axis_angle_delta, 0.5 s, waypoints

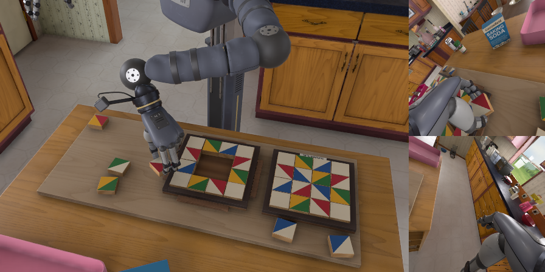R 484 -157 263, 0 0 -100, 100 0 0, 96, tips 15 -12 123, 21 106 124, 4 106 125, -13 107 122, -28 104 102. L 528 428 82, 0 0 -100, -7 -100 0, 41, tips 15 -18 124, 24 -73 125, 6 -73 125, -10 -43 56, -22 -42 51. Base. Camera 873 974 754, -49 -55 -68, -75 67 0

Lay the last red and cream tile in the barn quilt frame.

right position: 0.0 0.0 0.0
left position: -7.1 5.1 -0.1; rotation: 0.00 0.00 1.00 21.8; gripper: 2.6; thumb: 0.1 -1.2 -0.2; index: -0.1 0.4 -0.1; middle: 0.0 0.7 -0.2; ring: 0.0 0.0 0.0; little: 0.0 0.0 0.0
base: 0.0 0.0 0.0
